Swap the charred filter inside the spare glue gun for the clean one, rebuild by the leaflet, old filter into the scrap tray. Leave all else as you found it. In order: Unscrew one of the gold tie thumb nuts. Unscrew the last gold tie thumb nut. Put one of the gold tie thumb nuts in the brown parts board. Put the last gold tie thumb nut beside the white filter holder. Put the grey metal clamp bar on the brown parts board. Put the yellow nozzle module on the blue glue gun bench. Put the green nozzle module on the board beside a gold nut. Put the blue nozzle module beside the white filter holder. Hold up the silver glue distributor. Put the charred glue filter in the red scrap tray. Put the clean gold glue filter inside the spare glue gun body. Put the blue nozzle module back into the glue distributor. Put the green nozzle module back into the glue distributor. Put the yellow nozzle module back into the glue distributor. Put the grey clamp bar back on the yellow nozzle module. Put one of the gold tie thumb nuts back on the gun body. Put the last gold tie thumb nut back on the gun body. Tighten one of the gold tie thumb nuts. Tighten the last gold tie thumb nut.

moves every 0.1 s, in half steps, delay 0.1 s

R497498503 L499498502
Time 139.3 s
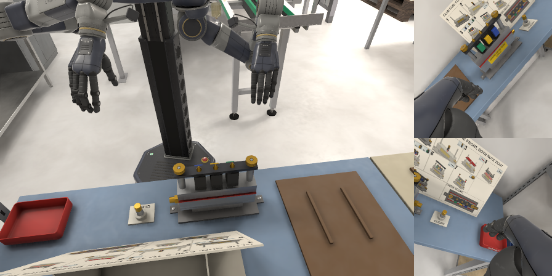C544 R431588388500600500482500402096t515488623i521606624m504606625r487607622l472604602e361555432 L535608418500600500518500598096t515512623i521394624m504394625r487393622l472396602e548618488

R499494504 L499494502
R499482502e502484501 L497480503e501482498
R499466502e500466500 L497464503e500466500
R497452503e500456500 L497454503e502456499
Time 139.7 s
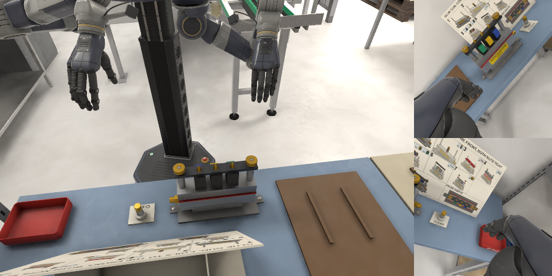C544 R432585387500600500482500402096t515488623i521606624m504606625r487607622l472604602e361553432 L535605418500600500518500598096t515512623i521394624m504394625r487393622l472396602e548616488

R497450503e502458501 L497452503e503454497
R497452503e502460499 L499452502e503454497
R499458504e502460499 L499456502e501458498
R499460502e500460500 L498458501e500460500
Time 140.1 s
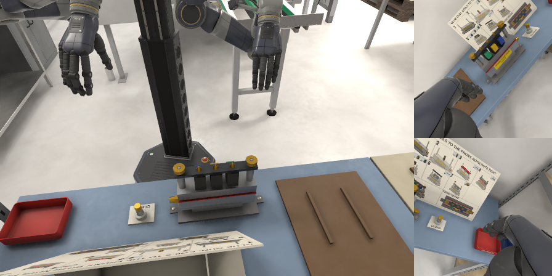C544 R431575388500600500482500402096t515488623i521606624m504606625r487607622l472604602e361544432 L535595418500600500518500598096t515512623i521394624m504394625r487393622l472396602e549606488

R499460502e500460500 L497460503e500460500
R497466503e500464500 L497466503e496468501
R497482503e499476498 L497480503e491482502
hold
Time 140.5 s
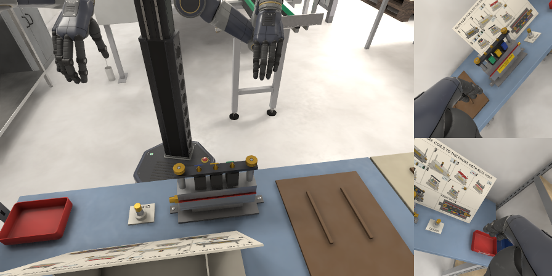C544 R431567388500600500482500402096t515488623i521606624m504606625r487607622l472604602e361535432 L535587418500600500518500598096t515512623i521394624m504394625r487393622l472396602e548597488

hold
hold
hold
R499496504
B502503503
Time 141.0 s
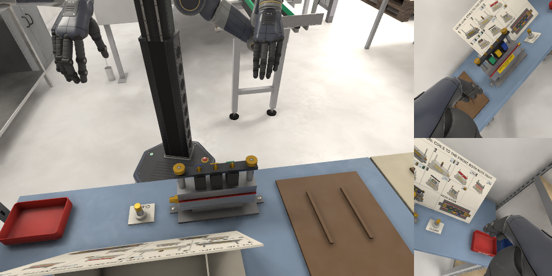C544 R431567387500600500482500402096t515488623i521606624m504606625r487607622l472604602e361534432 L535587418500600500518500598096t515512623i521394624m504394625r487393622l472396602e548596488

B507512509
L502500501 B513523518
B519534527
B524543534
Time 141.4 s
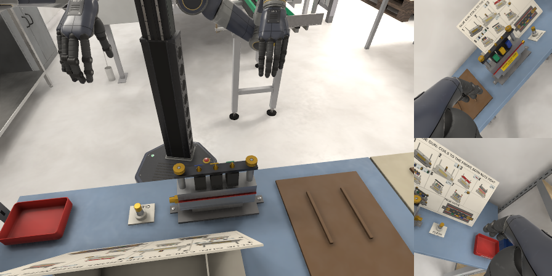C544 R438566385501600500485500401096t515488623i521606624m504606625r487607622l472604602e368534426 L541586418501600500515500599096t515512623i521394624m504394625r487393622l472396602e553596488

B528549538
B529552541
B529554543
B528552541
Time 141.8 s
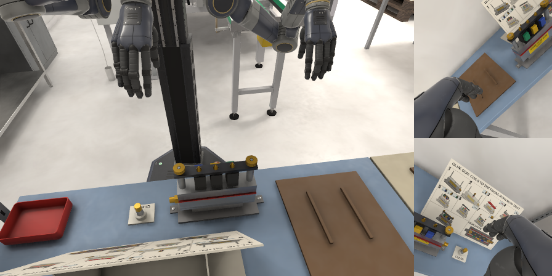C544 R473567369500600500496500400096t515488623i521606624m504606625r487607622l472604602e397534404 L571587414500600500503500600096t515512623i521394624m504394625r487393622l472396602e573596486

B526547537
B523540532
B518531526
B512521517
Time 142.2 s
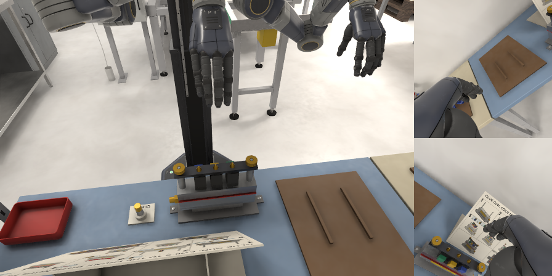C544 R509567360500600500508500400096t515488623i521606624m504606625r487607622l472604602e429533385 L601587416499600500492500600096t515512623i521394624m504394625r487393622l472396602e594596488

B505510507
hold
hold
hold
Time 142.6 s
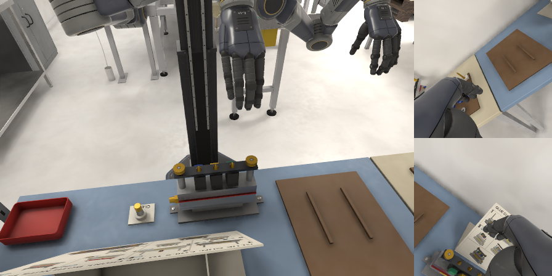C544 R518567359500600500511500401096t515488623i521606624m504606625r487607622l472604602e437533381 L609587417500600500489500599096t515512623i521394624m504394625r487393622l472396602e600596489

hold
hold
hold
hold
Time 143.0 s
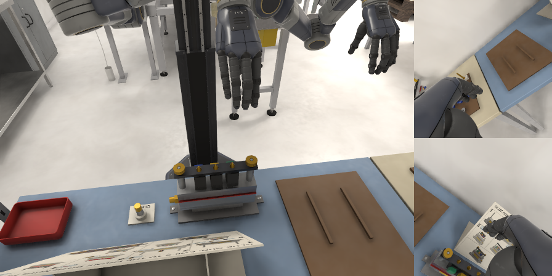C544 R518567359500600500511500401096t515488623i521606624m504606625r487607622l472604602e438534381 L608587417500600500489500599096t515512623i521394624m504394625r487393622l472396602e600596489

hold
hold
hold
hold
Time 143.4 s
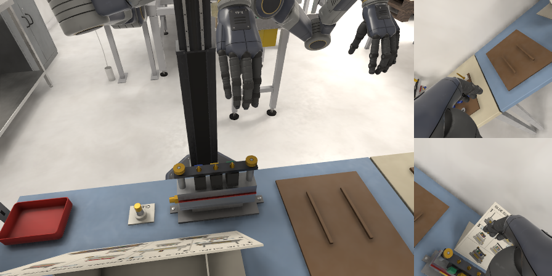C544 R517567359500600500511500401096t515488623i521606624m504606625r487607622l472604602e438534381 L608587417500600500489500599096t515512623i521394624m504394625r487393622l472396602e600596489

Li501500500m501500500r500516501l500505502
Li502500500r500544493l502529507
Lm502500500r502562465l506558491
Li502500500r503549448l507559463
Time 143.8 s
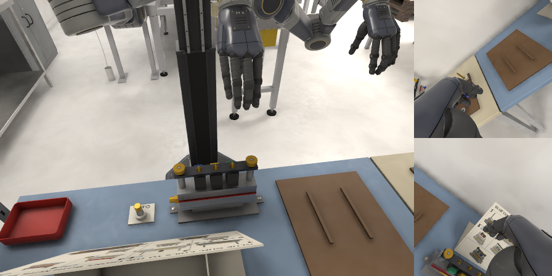C544 R518567359500600500511500401096t515488623i521606624m504606625r487607622l472604602e438534381 L608587417500600500489500599096t515512623i522395624m505394625r487412622l472405606e600596489

Lr502521456l505534455
Lr501504480l501507468
Ll500499487
Lr500500498
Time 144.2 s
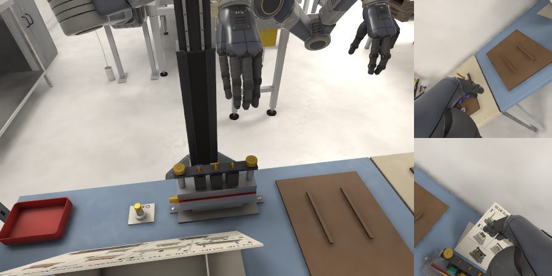C544 R518567359500600500511500401096t515488623i521606624m504606625r487607622l472604602e438534381 L608587417500600500489500599096t515512623i524395624m506394625r490460570l478461565e600596489

Lr500499496l500500497
Ri501500500m501500500r500484501l500495502 Lr500500498l500500498
Ri502500500r500456492l502471507 Lr500500498
Rm502500500r502438465l506442491
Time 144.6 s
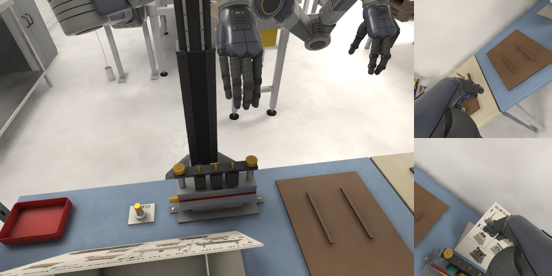C544 R518567359500600500511500401096t515488623i521606624m504606625r487603622l472603603e438534381 L608587417500600500489500599096t515512623i524395624m506394625r490460567l478461560e600596489

Ri502500500r503452448l507441463
Rr503478457l505466455
Rl501493468
Rr500500495l500501487
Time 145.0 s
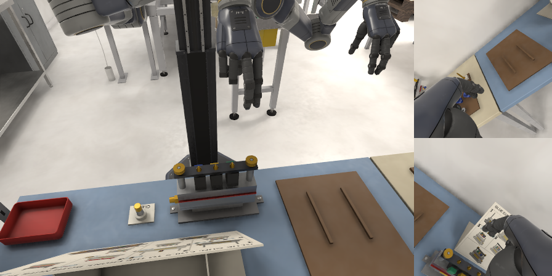C544 R518567359500600500511500401096t515488623i524605624m506606625r490540574l479538574e438534381 L608587417500600500489500599096t515512623i524395624m506394625r490460567l478461559e600596489

Rt500502501i500496501m500498500r500500496l500500494 Lt500498501i500504501m500502500
R490506499500508500500t500511501i500486501m500489500 L487500494500508500500t500490501i500514501m500511500e503494503
R481514495500516500500t500511501i500486501m500488500r500500497 L474502482500518500500t500489501i500514501m500512500e508484508
R471524492500524500500t500513501i500489500m500488500 L462504473500528500500t500487501i500511500m500512500e512474509
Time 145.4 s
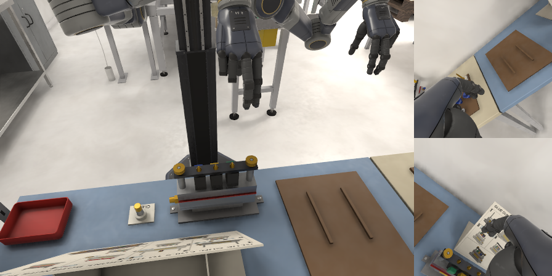C544 R517567358500600500509500400095t515491624i524600626m506603625r490540567l478539560e438534381 L607587417500600500491500600095t515509624i524400626m506397625r490460567l478461559e600596489

R461530489500532500500t500512500i500490500m500488500 L455506469500534500500t500488500i500510500m500512500e515476500
R459532489500534500500t500513500i500489500m500488500 L451506466498536499500t500488500i500511500m500512500
R460532487500534500500t500512500i500489500m500488500 L450506463498536499500t500488500i500511500m500512500
R460532487500536500500t500511500i500490500m500488500 L450506463499536502500t500488500i500510500m500512500
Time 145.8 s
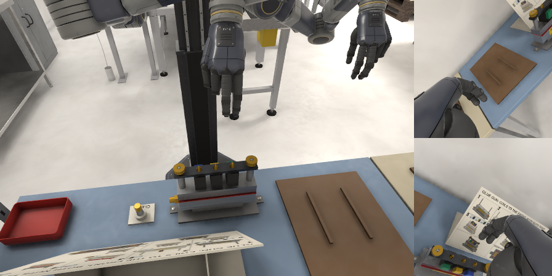C544 R510574356500600500487500401063t515507625i524584626m506587625r490540566l478539559e436536380 L598588409500600500515500599063t515493624i524416626m506414625r490460567l478461559e603591488

R462532487500536500500t500509500i500495500m500495500e498502499 L450506463499538502500t500490500i500505500m500505500
R461532489499534502500t500502500i500496500m500495500e493484504 L450506463500538500500t500498500i500504500m500505500
R459532489499534502500t500502500m500497500e495482505 L451506466500536500500t500498500m500503500
R459532489500536500500t500503499i500496499m500496499e495486505 L449506465498536499500t500497499i500504499m500504499r500500499
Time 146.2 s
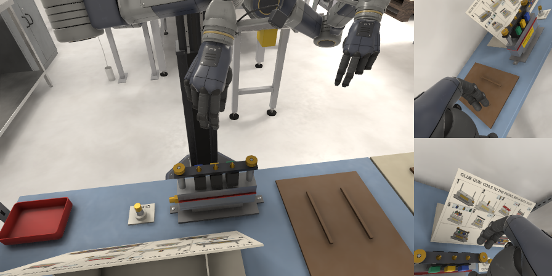C544 R502581353500600500460500408042t515518625i524575626m506577625r490540566l478539559e434536380 L588590401500600501543499590042t515482625i524425626m506423625r490460567l478461559e607590479

R459532489500536500500t500501500i500499500m500499500e498498501 L450506463498536499500t500499500i500501500m500501500
R462532487500534500500t500501500e498500499 L450506463500538500500t500499500
R462532487500534500500e502496501 L449506465500538500500
R462532487500534500500i500501500e498502499 L451506466499536502500i500499500e499500435
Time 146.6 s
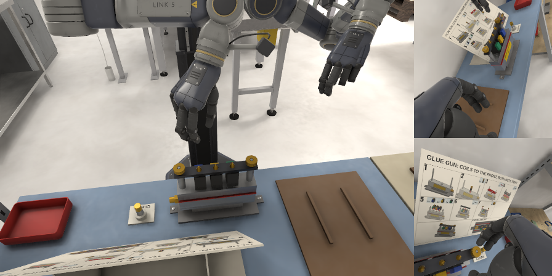C544 R494589349500600500437500422039t515519624i524573626m506574625r490540566l478539559e433535381 L577592392500600501567499574039t515481624i524427626m506426625r490460566l478461559e609589467

R461530489498534499500e498504499 L458506472498530501500e494504445
R472520495500524500500 L475504485498516499500
hold
hold
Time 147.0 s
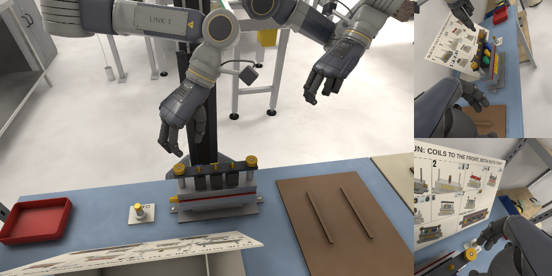C544 R486595346500600500421500439039t515520624i524574626m506574625r490540566l478539559e433535381 L569593386500600500581500558039t515480624i524426626m506426625r490460566l478461559e609589457

R499498504
hold
hold
L496498501
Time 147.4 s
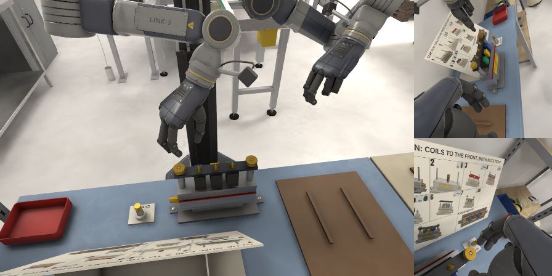C544 R486595347500600500420500439039t515520624i524574626m506574625r490540566l478539559e433535380 L569593386500600500581500559039t515480624i524426626m506426625r490460566l478461559e609589457

R496498501 L495498503
L497498503500502500500
L497498503
hold
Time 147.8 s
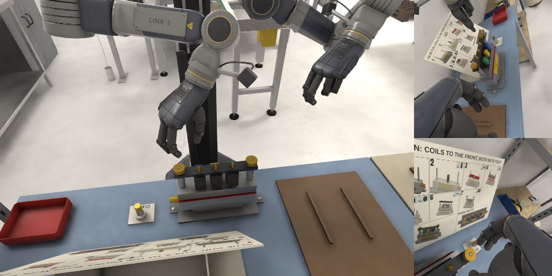C544 R486595347500600500421500439039t515520624i524574626m506574625r490540566l478539559e432535381 L569593386500600500581500558039t515480624i524426626m506426625r490460566l478461559e609589457

hold
hold
L498502506
L503508511498498499500
L505518518497498497500e499508533
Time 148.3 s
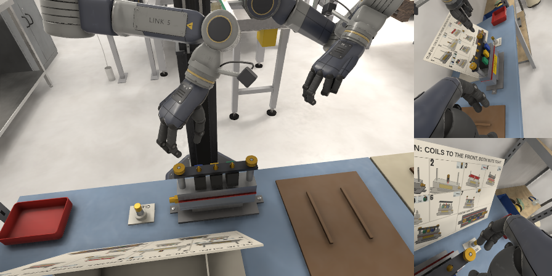C544 R486595346500600500421500439039t515520624i524574626m506574625r490540566l478539559e432535381 L569594387500600500581500558039t515480624i524426626m506426625r490460566l478461559e609589457

L505526526495498496500e499506549
R497500503 L505532535494498498500e496510561
L502536540492498498500e489514570
L497538543490498497500e482516574
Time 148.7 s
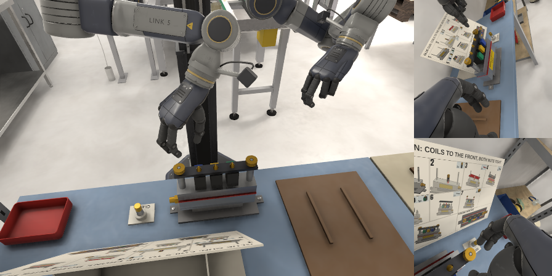C544 R486595347500600500421500439039t515520624i524574626m506574625r490540566l478539559e432535380 L571601392502600496580501560039t515480624i524426626m506426625r490460566l478461559e608591468

L489538547490498499500e474518580
L483536547487498501500e467518584
L475530545485498502500e459518582
L468522541485500502500e454520577
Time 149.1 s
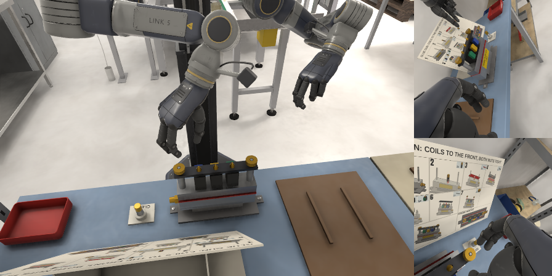C544 R486595347500600500421500439039t515520624i524574626m506574625r490540566l478539559e432535381 L568609402502599487579506561039t515480624i524426626m506426625r490460566l478461559e602595486

L461514535482500503500e450516569
L459506530481498503500e445516564
L458498524481498503500e446516554
L460492516482498503500e452512541
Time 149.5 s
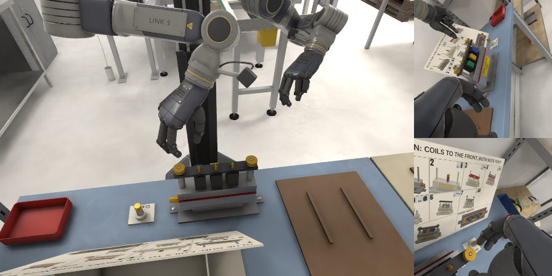C544 R486595347500600500421500439039t515520624i524574626m506574625r490540566l478539559e432535381 L560612408501596473578516560039t515480624i524426626m506426625r490460566l478461559e590599502

L466490511484498504500e456510532
L471490507486500505500e464510525
L478490504489500503500e473508515
L487492503492498500500e485504508
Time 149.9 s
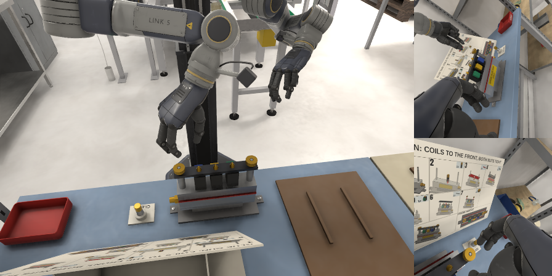C544 R486595347500600500421500439039t515520624i524574626m506574625r490540566l478539559e433535380 L553609409498592462577526558039t515480624i524426626m506426625r490460566l478461559e580602510

Le495502503
L497498503500500500500
hold
hold
hold
